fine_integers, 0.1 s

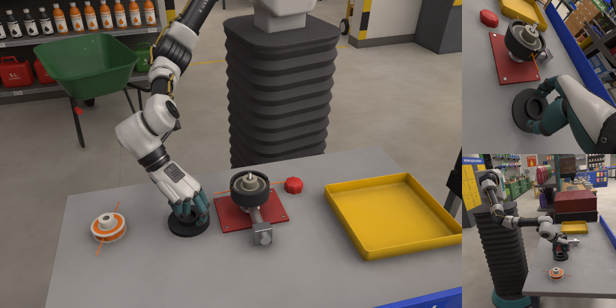R 458 -494 29, 0 0 -100, 81 58 0, 59, tips 15 9 124, 24 83 126, 5 84 125, -10 42 60, -22 40 55. Base. Camera 1110 -629 638, -77 29 -56, 38 93 -3
45808,-49389,2903,-14365,-27937,39,5917,1514,912,12399,2404,8277,12552,482,8380,12521,-1000,4155,6043,-2185,4036,5498,0,0,0

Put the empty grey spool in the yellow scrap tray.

45823,-49395,5100,-14369,-27936,35,5429,1514,1212,12399,2348,8070,12558,558,8116,12528,-1000,4055,6443,-2091,3990,5752,-2,-4,0
